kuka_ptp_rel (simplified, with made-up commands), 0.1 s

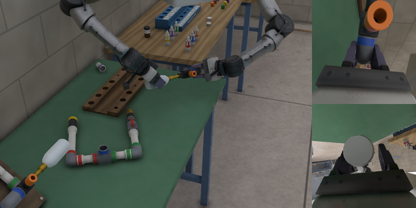R joints 71 82 -111 114 120 -49 91, 303 -347 947, -16 64 -75, -99 -12 11, 63. L joints 48 10 -90 84 124 -61 -17, 280 -143 927, -73 -60 -32, -40 0 92, 34. Torso joints 452. Base. Camera 1591 -951 1730, -77 36 -53, 44 90 -3

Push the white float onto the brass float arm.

R: PTP_REL {A1 0.71, A2 1.01, A3 0.81, A4 -0.20, A5 0.56, A6 -1.89, A7 -0.30}
L: GRIP(0.0)
